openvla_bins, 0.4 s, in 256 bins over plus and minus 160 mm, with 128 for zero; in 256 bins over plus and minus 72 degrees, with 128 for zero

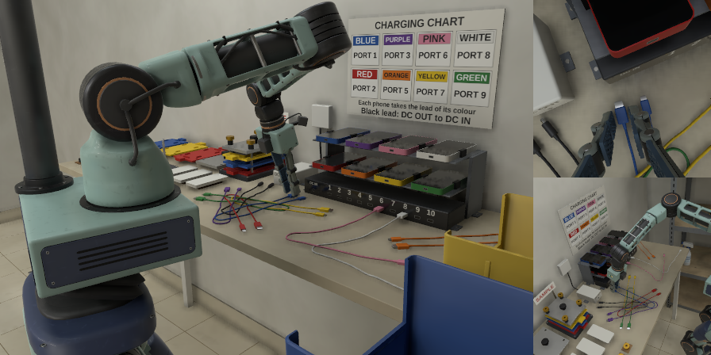R 66 24 1264, 26 86 44, 59 22 -78, 22. Base. Camera 417, -3 -96 -28

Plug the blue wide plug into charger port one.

128 134 130 128 128 128 40 128 128 128
